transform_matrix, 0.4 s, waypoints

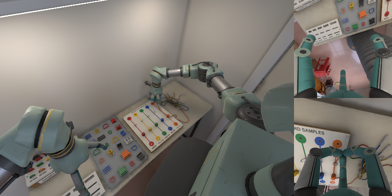R 528 -409 808, 2 0 -100, -54 -84 -1, 5, tips 0 -9 132, 9 4 131, -10 6 132. L 404 171 1071, 0 0 -100, 0 -100 0, 142, tips 0 82 147, 71 -41 147, -71 -41 147. Base. Camera 159 149 1537, 43 -54 -73, -78 -62 -1
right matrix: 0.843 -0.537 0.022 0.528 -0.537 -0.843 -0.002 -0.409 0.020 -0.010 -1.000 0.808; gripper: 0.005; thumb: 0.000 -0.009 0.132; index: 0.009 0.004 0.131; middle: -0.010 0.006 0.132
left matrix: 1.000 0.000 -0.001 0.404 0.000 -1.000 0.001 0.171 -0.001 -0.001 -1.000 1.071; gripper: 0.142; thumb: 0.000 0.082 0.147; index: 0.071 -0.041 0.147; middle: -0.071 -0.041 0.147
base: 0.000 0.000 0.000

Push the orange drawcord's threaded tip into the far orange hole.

right matrix: 0.954 0.299 0.011 0.521 0.299 -0.954 -0.002 -0.397 0.010 0.006 -1.000 0.803; gripper: 0.000; thumb: 0.000 -0.008 0.131; index: 0.006 0.003 0.129; middle: -0.006 0.003 0.129
left matrix: 1.000 0.000 -0.003 0.405 0.000 -1.000 0.001 0.171 -0.003 -0.001 -1.000 1.070
